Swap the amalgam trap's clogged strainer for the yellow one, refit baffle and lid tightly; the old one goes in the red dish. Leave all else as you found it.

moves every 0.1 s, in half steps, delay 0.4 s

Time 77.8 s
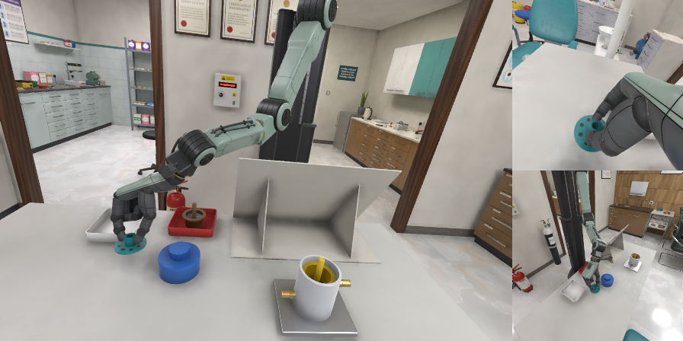C521 R432594370494594466402499517009t520535648i522573651m508553579r487549571e514529458

R581442467500506500500m500500499r500502499
R591462469500508498500
R598482471502510498500
R602496472502512500500
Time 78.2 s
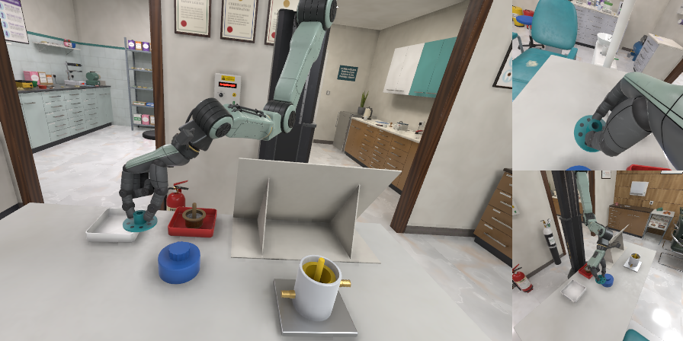C521 R443575365493594466402499519010t520535648i522573651m508554576r487550568e519530457

R605506474500512500500
R605510474500512500500
R605510474502514498500
R605506474502514498500
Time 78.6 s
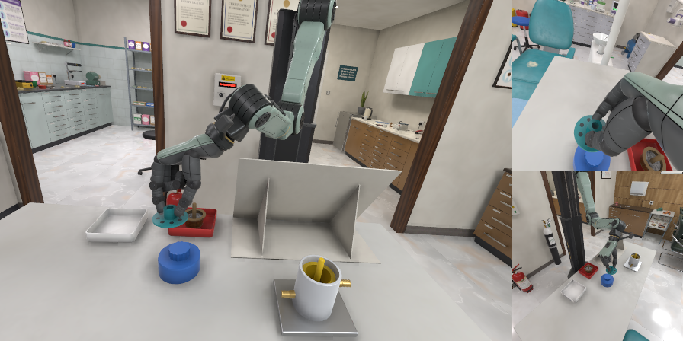C521 R463568358490594467403499526010t520535648i522573651m508554576r487552567e526530454

R605506474500512500500
R605508476500512500500
R604504480502512498500
R606502486502512498500
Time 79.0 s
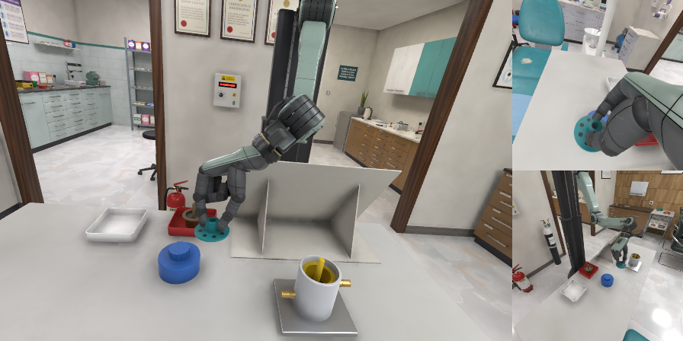C521 R486569353487594468407499536010t520535648i522573651m508554576r487552567e535529449

R606502490500512498500
R604500490500512498500
R601498493502512498500
R593498495502512498500
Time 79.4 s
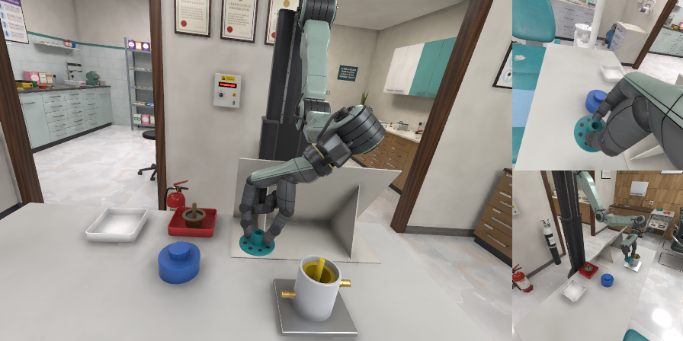C521 R509570348484594469411499545010t520535648i522573651m508554576r487552567e544525442

R569506497502510500500
R541512499502506500500
R518508500
R504502499500500498500
